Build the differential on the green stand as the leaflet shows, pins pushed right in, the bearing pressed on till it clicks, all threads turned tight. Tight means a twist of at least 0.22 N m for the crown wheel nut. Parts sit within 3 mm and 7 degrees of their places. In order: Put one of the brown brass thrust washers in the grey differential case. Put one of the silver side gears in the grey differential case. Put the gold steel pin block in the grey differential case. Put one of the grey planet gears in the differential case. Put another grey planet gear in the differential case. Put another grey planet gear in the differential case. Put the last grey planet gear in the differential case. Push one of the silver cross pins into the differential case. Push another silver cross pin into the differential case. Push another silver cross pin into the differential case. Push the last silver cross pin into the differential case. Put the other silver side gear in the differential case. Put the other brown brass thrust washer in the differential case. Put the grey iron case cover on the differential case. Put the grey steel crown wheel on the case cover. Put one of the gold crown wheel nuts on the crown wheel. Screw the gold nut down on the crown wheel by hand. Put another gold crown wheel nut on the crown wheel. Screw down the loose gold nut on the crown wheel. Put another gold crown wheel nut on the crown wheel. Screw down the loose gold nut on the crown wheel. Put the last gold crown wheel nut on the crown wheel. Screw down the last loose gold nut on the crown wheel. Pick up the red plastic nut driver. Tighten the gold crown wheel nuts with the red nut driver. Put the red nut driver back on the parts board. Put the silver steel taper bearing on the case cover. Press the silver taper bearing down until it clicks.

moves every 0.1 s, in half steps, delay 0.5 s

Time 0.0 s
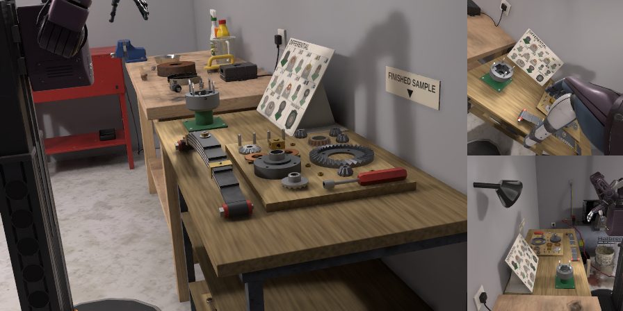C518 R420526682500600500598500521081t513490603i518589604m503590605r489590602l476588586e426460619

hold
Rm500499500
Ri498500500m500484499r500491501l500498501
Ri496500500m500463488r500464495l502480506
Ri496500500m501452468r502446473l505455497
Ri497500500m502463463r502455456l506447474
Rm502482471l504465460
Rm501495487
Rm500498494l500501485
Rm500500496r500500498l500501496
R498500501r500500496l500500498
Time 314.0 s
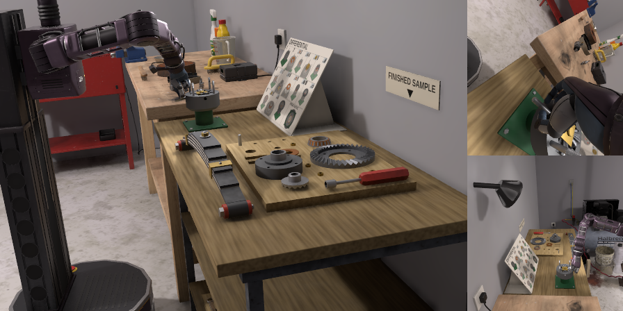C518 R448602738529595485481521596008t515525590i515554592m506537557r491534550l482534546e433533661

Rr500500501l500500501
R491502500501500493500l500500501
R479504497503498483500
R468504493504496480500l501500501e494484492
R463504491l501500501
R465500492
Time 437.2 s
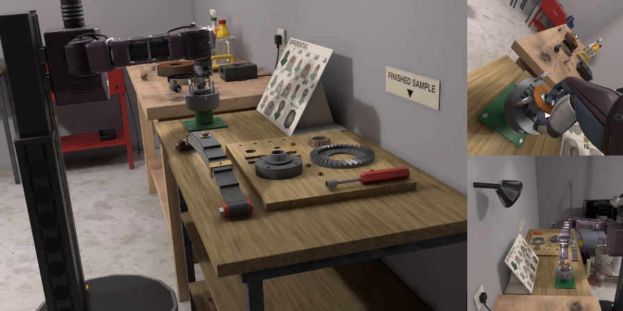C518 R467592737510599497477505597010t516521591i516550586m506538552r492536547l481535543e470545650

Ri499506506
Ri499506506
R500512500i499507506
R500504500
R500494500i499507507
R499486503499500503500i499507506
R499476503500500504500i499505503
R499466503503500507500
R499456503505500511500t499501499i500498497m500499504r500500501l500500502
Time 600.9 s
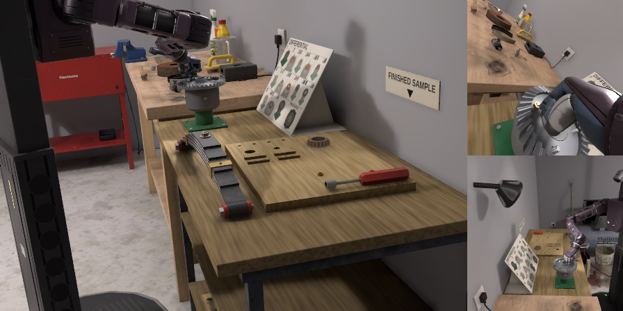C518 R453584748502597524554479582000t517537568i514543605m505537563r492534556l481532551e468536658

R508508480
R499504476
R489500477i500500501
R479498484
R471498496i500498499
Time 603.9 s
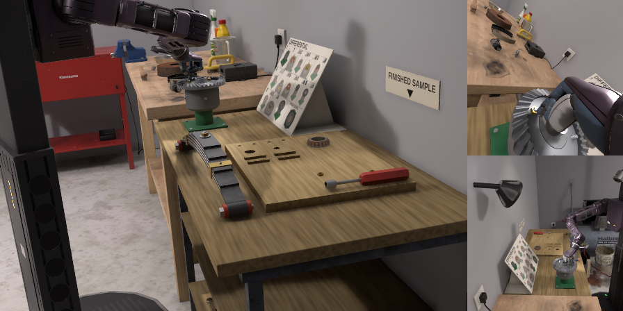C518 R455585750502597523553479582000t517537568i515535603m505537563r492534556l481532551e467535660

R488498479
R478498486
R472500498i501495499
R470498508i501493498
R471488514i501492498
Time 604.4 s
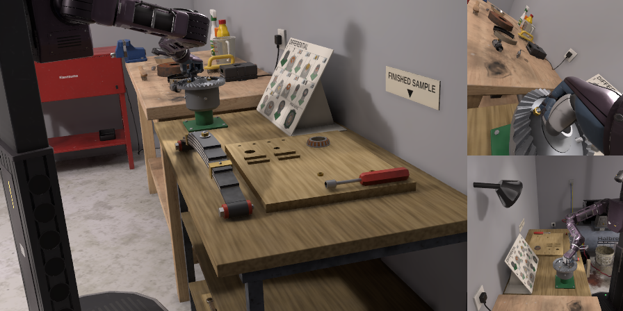C518 R457587748502597523553479582000t517537568i514542605m505537563r492534556l481532551e469536656

R473480517
R484478532i502491497
R493482546i501493498
R494488538i501493497e494486520
Ri499500500
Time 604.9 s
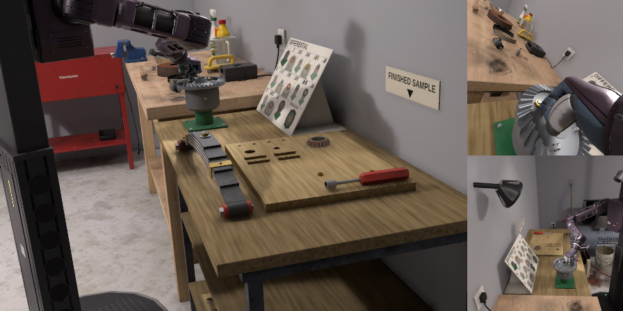C518 R455587745503597523555479581000t517537568i513546606m505537563r492534556l481532551e468537656

Ri500502501
Ri500502501
Ri500502501
hold
R496506502
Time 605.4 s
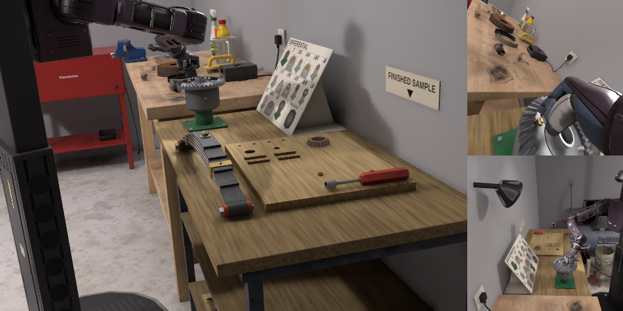C518 R454584752503597523553479582000t517537568i515537603m505537563r492534556l481532551e467534661

R499516498
R505520493
R509512487
R508502480
R502498477
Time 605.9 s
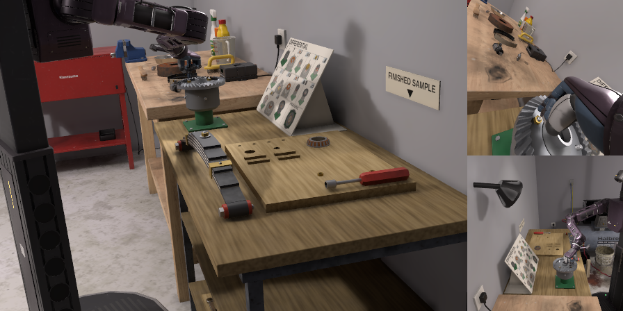C518 R455584752502597523553479582000t517537568i515540605m505537563r492534556l481532551e467534660

R494500478i500498499
R483498484i500497499
R476498492
R470498503
R470494512i500497499
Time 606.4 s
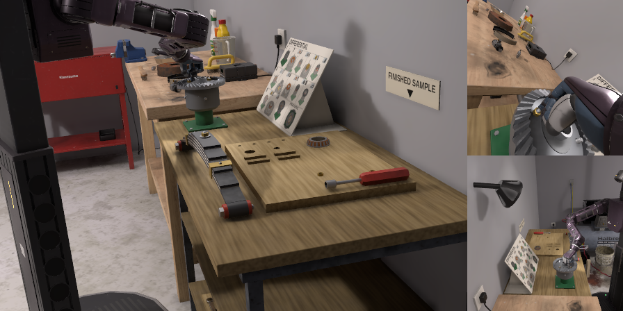C518 R457587748503597523553479582000t517537568i514542605m505537563r492534556l481532551e468536656

R471484514
R494480516e503484507
R534482510i500501500e512474497
R546486504i500502501
R529492500
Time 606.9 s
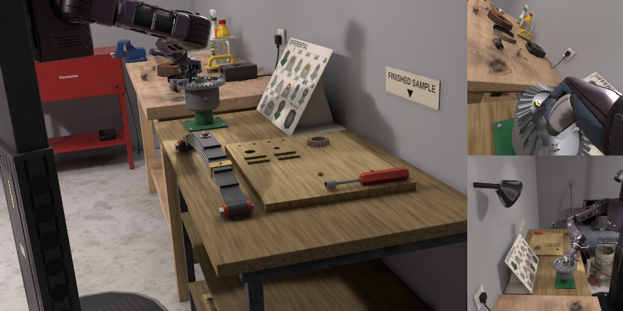C518 R454587745503597523554479582000t517537567i515538604m505537563r492534556l481532551e468537656

Ri500501500
Ri500501500
hold
R496500502
hold
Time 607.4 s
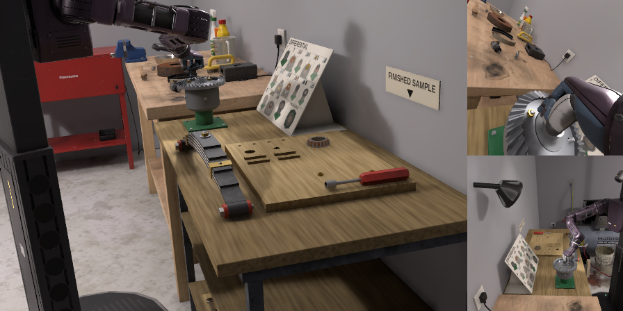C518 R459583748502597523553479582000t517537568i515539604m505537563r492534556l481532551e470533656

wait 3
R488502508
R481504516
R478504519
R481504516
R490512507
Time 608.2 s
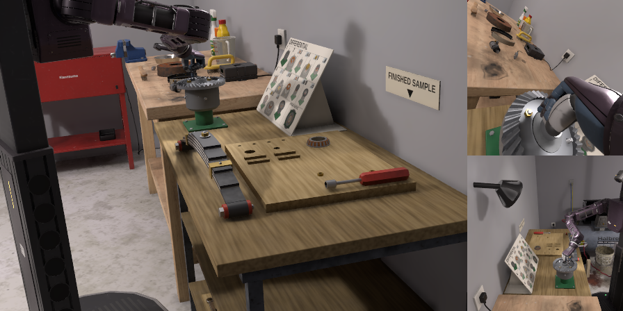C518 R458583748502597523553479582000t517537568i515538604m505537563r492534556l481532551e470533656

R499520498
R506518490
R508508485
R506500480
R499498474i499502501
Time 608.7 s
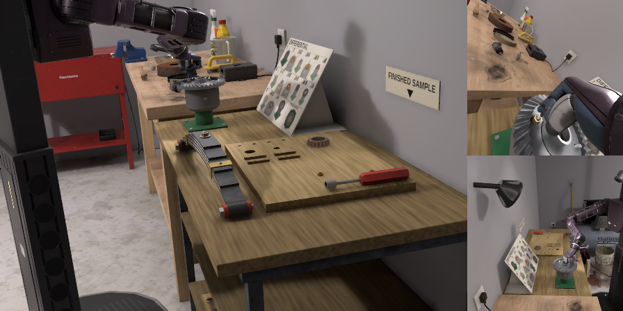C518 R455585751503597523553479582000t517537568i515538604m505537563r492534556l481532551e467535660

R489500477
R479498484e504496494
R474498497i500497499
R470498508
R470490512i501495498
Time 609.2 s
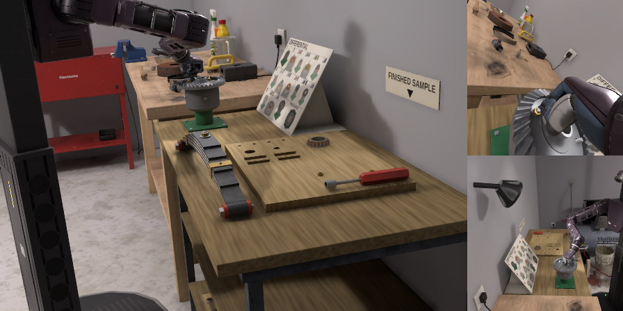C518 R457587748503597523553479582000t517537568i514542605m505537563r492534556l481532551e468537656

R472480516i501494498
R482478531i501492498
R492484544
R495500536
R495516518i500501500
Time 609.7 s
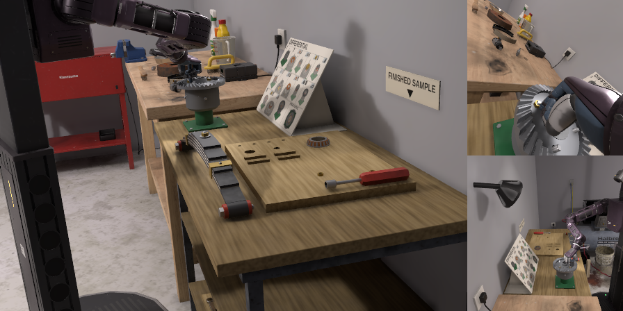C518 R455587745504597523555479581000t517537568i514545606m505537563r492534556l481532551e468537656

R509518491i500502501
R515506480i499504501
R508500476
R499498476
R486498480i500501500
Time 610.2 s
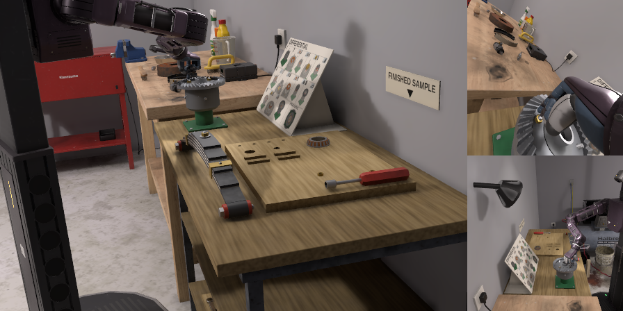C518 R454586752503597523553479582000t517537568i515536603m505537563r492534556l481532551e467536660

R478498486e502500495
R472498498e497498508
R471498509
R471490514
R477482518i500501501
